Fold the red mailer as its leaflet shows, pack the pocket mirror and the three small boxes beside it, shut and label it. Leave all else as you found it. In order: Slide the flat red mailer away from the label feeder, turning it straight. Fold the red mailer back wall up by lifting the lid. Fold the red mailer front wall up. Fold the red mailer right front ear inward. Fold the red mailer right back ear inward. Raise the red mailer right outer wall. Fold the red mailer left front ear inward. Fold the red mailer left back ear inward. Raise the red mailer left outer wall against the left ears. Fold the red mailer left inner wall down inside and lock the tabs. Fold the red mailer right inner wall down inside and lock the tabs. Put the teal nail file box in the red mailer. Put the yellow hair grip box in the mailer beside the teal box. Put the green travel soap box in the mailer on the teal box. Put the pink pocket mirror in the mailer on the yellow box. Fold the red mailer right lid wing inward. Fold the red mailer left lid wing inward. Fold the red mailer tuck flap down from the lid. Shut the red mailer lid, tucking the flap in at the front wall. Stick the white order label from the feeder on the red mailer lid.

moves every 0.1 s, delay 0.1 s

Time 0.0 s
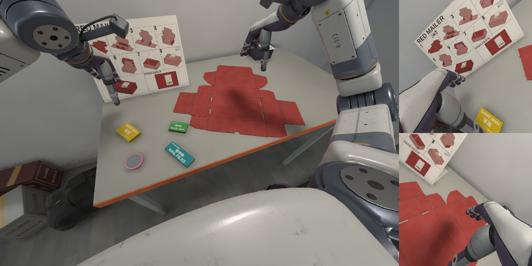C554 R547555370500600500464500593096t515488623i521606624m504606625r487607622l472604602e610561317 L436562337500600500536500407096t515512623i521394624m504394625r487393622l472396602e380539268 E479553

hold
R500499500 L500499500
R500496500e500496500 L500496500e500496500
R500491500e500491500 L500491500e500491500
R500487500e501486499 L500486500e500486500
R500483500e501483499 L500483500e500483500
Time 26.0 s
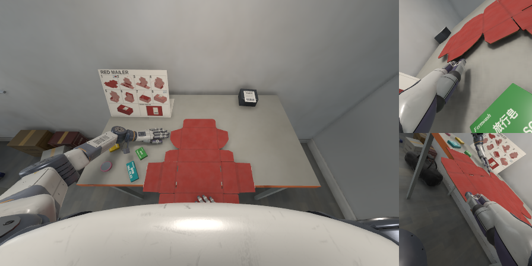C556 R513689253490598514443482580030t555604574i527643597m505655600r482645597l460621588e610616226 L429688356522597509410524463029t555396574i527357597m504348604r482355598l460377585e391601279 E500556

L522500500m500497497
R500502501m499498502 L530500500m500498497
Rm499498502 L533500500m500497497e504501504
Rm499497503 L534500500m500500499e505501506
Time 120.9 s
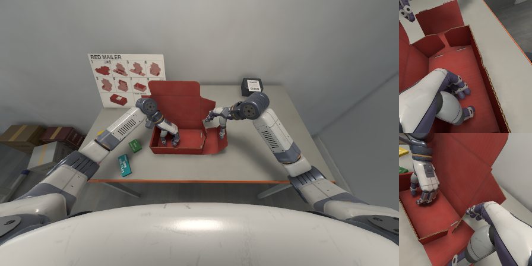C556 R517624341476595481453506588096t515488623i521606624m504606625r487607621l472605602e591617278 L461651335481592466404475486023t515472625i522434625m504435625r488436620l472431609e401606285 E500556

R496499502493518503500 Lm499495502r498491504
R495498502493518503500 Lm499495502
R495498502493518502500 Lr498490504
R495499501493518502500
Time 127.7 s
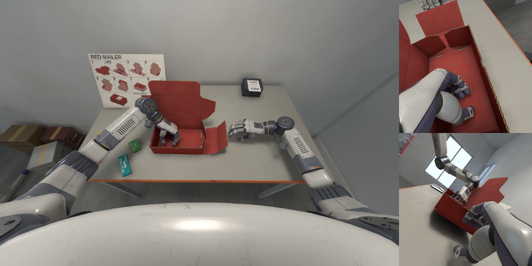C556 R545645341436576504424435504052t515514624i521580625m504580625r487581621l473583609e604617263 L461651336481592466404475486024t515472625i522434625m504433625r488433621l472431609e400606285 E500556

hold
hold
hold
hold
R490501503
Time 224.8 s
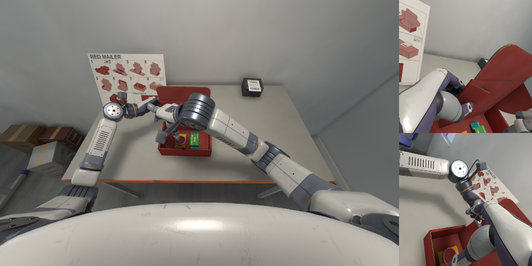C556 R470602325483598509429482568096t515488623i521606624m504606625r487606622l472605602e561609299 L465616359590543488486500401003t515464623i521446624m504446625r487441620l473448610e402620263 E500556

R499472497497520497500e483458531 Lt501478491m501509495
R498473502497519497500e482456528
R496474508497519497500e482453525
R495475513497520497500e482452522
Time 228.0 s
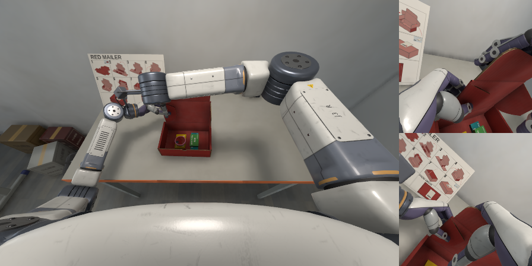C556 R467597353499598518492482598096t515487623i521606624m504606625r487606622l472605602e553550322 L465616359590543488486501401003t514465623i522447625m503447624r488443621l472449609e403620263 E500556

R501460510495500500500
R501452515493500499500
R501455524493500499500
R501463534493500500500e494479497
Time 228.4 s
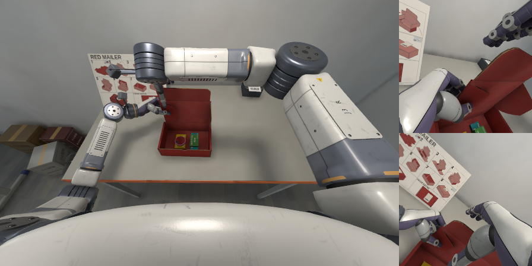C556 R467584356499599512492488599096t515487623i521606624m504606625r487606622l472605602e553544322 L465616359590543488486501401003t514465623i522447625m503447624r488443621l472449609e403620263 E500556

R501477542
R502489546498500500500e487489498
R502503540e489493498
R501513527e494499499
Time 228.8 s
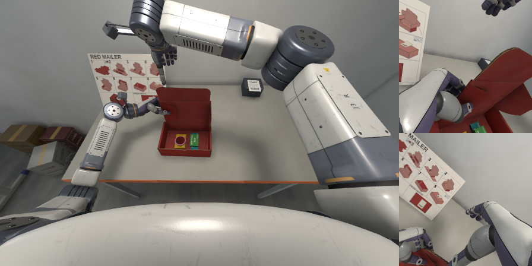C556 R467573372500600505492495600096t515487623i521606624m504606625r487606622l472605602e549537321 L465616359590543488486500401003t514465623i522447625m503447624r488443621l472449609e402620263 E500556

R500521511
R500524498
R500521487
R499514476502500500500e510511502
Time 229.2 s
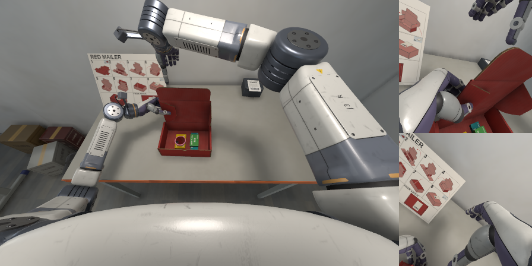C556 R468580378500600505492495600096t515487623i521606624m504606625r487606622l472605602e548539321 L465616359590543488486500401003t514465623i522447625m503447624r488443621l472449609e403620263 E500556

R499509469503500500500
R499508467504500500500
R499512468505500500500 Lt502474489i498512495m502512493r500502500l502501500
R499518470505500500500 Lt504469486i498512495l502502499
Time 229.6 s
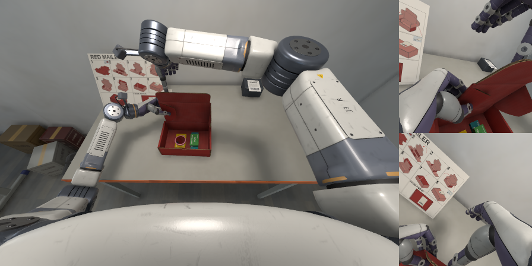C556 R467584368499600509492491599096t515490624i521606624m504606625r487606622l472605602e552542322 L465616359590543487486500401003t513466624i522449624m503447624r488443621l472448609e403620263 E500556

R499523476505500500500t500495499 Lt506464483i499511495m502512493r500502499l502503499
R499525483505500501500t500494498 L499498502500499499500t508462482i500507496r500503499
R500523489505500500500t501493498e500507500 Li500505497m500510494l501505498
R500515495t501492498e499503500 Lt510462482i499503498m498508496r500502499e498499501
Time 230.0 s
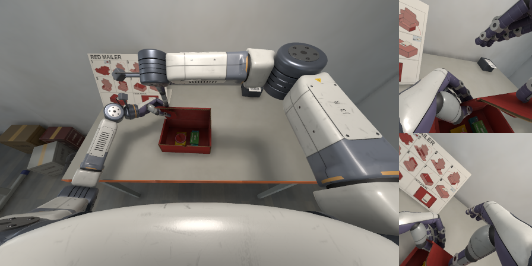C556 R467591358498599516493484598096t514492624i521606624m504606625r487606622l472605602e553546322 L465617358589543487485501401002t510469624i521454622m507450623r488444620l473445610e403620263 E500556

Lt511461482r500503499
Rt500493497
Lt512461481m499509495
Rt501495498 Lr501503499
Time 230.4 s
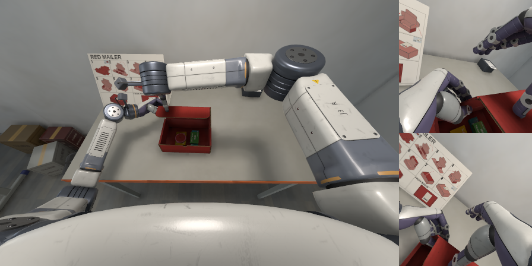C556 R467594357499598518493482598096t515487623i521606624m504606625r487606622l472605602e553546322 L465616359590543488486502401002t510468624i521453622m506449623r487445621l472445610e402620263 E500556

R500503499t501496499
R499508497502500500500 Lt512461481
R499513496503500500500
R499517499t501497499
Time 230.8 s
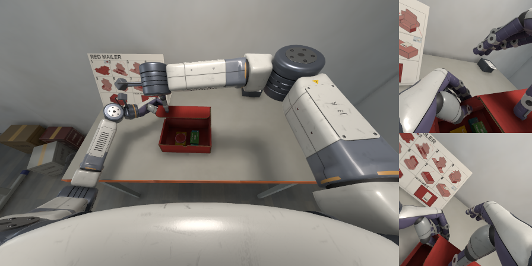C556 R467594357499598519493481598096t515487623i521606624m504606625r487606622l472605602e553546322 L465616359590543488486502401002t510468624i521453622m506449623r488445621l472445610e402620263 E500556

R500517504 Lt513461481i499504499
R500513504t502498499
hold
Rt502502501 Lt513464482i499508496m499511494r500503499
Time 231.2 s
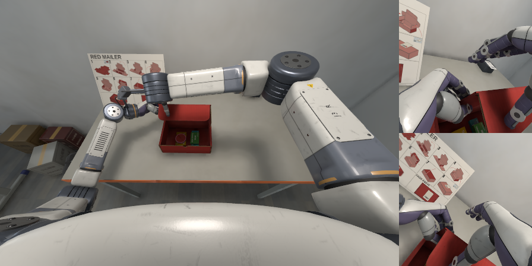C556 R467600358499598520492480598096t514483621i521606624m504606625r487606622l472605602e553549322 L465616359590542488486502401002t512467624i521451624m506448623r488445621l472446609e402620263 E500556

Rt503503501
Rt503503502
Rt503503501
Rt503504501
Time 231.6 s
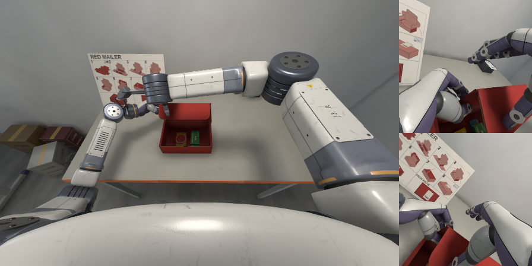C556 R467600358499598520492480598096t514485622i521606624m504606625r487606622l472605602e553550322 L465616359590542488486502401002t512467624i520450623m507448623r488446620l472447609e402620263 E500556

hold
Rt503504502
Lt513464481r500504499l502503499
hold
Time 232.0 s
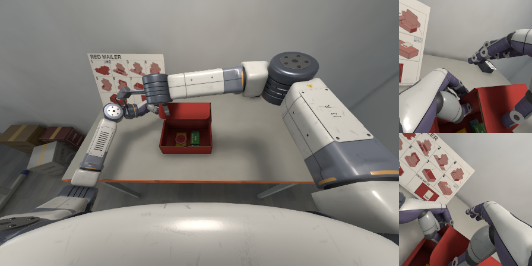C556 R467600357499598520492480598096t515487622i521606624m504606625r487606622l472605602e553550322 L465616359590542488486501401002t513466624i520450624m507448623r488446620l472448609e402620263 E500556

hold
hold
Lm498512493r501505498
L499500499t508477492i500505498m499508496r501503499l501502499
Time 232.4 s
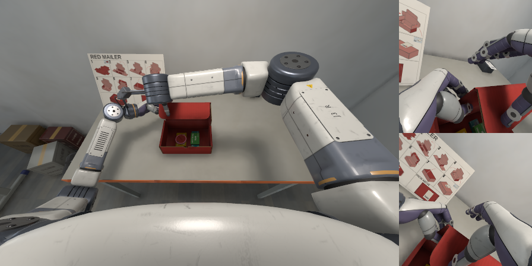C556 R467600358499598520492480598096t515488623i521606624m504606625r487606622l472605602e553550322 L465616359590542488486502401002t513466624i520450624m507448623r487446621l473448609e402620263 E500556

R500500499 L496500498t501496499i500501500m499501500r500501500l500501500
R500499498501499500500t504502501 L492499496t500501500i500498500m499498500r500498500l499498500
R500497497501498500500 L488500495t500503499i500496500m500496500r499495500l501497500
R500497497501498500500 L484500494t501506499i500491500m500492500r500492500l500492500
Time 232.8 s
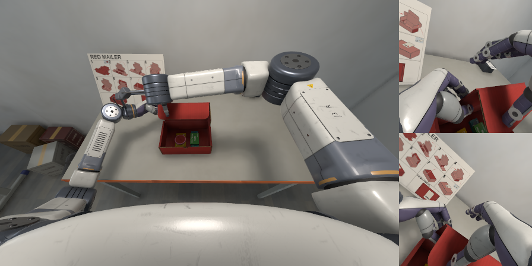C556 R467599357498598520491479597096t518487623i521606624m504606625r487606622l472605602e553549322 L463615358590542488486501401006t513468624i520448624m507446624r487445621l472447609e401619262 E500556

R500498498t499503501 L478501495t501518499i500478500m500478501r499479501l501471499
R500500499500499500500t498503500 L472501496t502530499i500467500m498468500r501476501l502466500
Rt497502500 L468503498499501501500t502523500i500476501m499480501l500474499
L471507501498503503500t501509500i500486501m498488500r501487500l500490499
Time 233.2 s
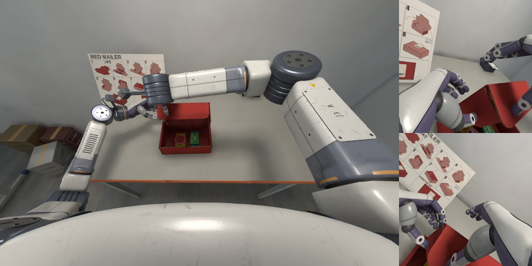C556 R467598356498598520489479597096t518489623i521606624m504606625r487606622l472605602e554549322 L453616356590542488486501401057t515492624i520420625m506419625r487422622l474415610e398618259 E500556

Rt497501500 L482516507495507505500i501496501r500492500l499498500
Rt497501500 L495525510493510507500t500497500m498497500
Rt496502500 L505529509493509507500t500498500
L511528504495506506500
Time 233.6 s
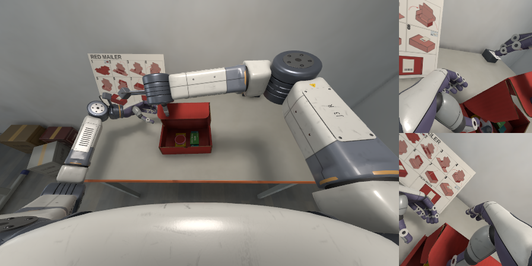C556 R467598356498598520490480597096t517489623i521606624m504606625r487606622l472605602e554549322 L447623358585547476476492403067t515495624i521412626m504413625r488412622l473410609e395614264 E500556

R501500501 L515525498
R501502498t497503500 L516521495500501501500
R500507494499500500500 L512519494
R500515487498500499500 L506515496
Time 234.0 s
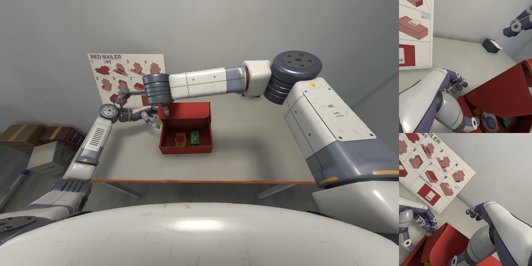C556 R467599355498598520490480597096t515491623i521606624m504606625r487606622l472605602e554549322 L453633357582549471473489404066t515494624i521412626m504413625r488412622l473411609e399616267 E500556

R500522481496500499500t498502500e499508500 L502513497
R500527477495499499500 L500510499
R500531478495500499500
R500534481494500499500t499501501
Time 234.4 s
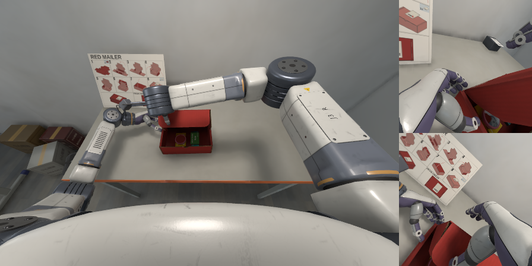C556 R467606348498599515489485598096t514492623i521606624m504606625r487606622l472605602e554552322 L453637356582549471473489404067t516495624i521412626m504413625r488412622l473411609e400617265 E500556

R500536485493500499500t500501501 Lt497499501
R501535490493500499500t501502501e498519498
R501533495495500500500e498516498 Lt497498501
R500526498497500500500t501503500e498513498 Lt497498500
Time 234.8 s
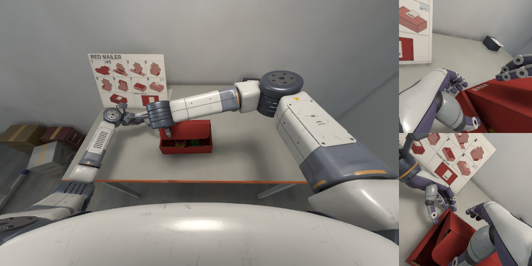C556 R467619341500600506489494599096t514489623i521606624m504606625r487606622l472605602e552560322 L453637356582549471473489404067t517495625i521412626m504413625r488412622l473411609e400617266 E500556

R500515500e499507499 Lt496498500
hold
Rt501504501
R500501502t502503501
